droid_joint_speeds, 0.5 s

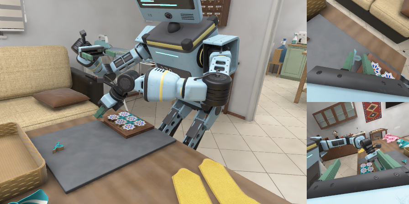R joints 77 29 -22 103 -63 71 -41, 506 -79 283, -8 99 -7, 100 7 -6, 110. L joints 109 38 -83 97 -98 50 -5, 602 68 73, 30 -56 -77, -88 -47 0, 27. Torso joints 329. Base. Camera 975 820 442, -62 -70 -35, -76 65 6

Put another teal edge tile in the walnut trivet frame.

[-0.01, 0.00, 0.00, 0.00, 0.00, 0.00, -0.01, 0.00, -0.06, 0.10, 0.07, -0.01, 0.59, 0.21, -0.99, 0.78, 0.002, 0.000, 0.000, 0.000]
